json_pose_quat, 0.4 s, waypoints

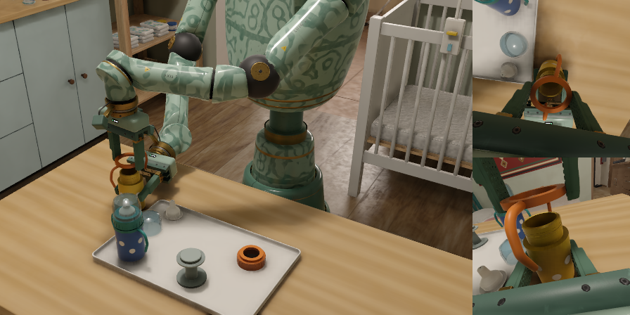R 538 76 44, 86 47 -20, 48 -88 0, 53. L 535 73 129, 0 0 -100, 32 -95 0, 61. Base. Camera 979 1089 763, -51 -70 -50, -81 59 1
{"right": {"position": [0.538, 0.076, 0.044], "rotation": [0.157, -0.749, -0.194, -0.613], "gripper": 0.053}, "left": {"position": [0.535, 0.073, 0.129], "rotation": [0.001, -0.987, -0.160, 0.000], "gripper": 0.061}, "base": [0.000, 0.000, 0.000]}

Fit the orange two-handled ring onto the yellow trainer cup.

{"right": {"rotation": [0.157, -0.749, -0.194, -0.614], "gripper": 0.043}, "left": {"position": [0.536, 0.074, 0.116], "rotation": [-0.001, -0.987, -0.158, -0.002], "gripper": 0.051}, "base": [0.000, 0.000, -0.001]}
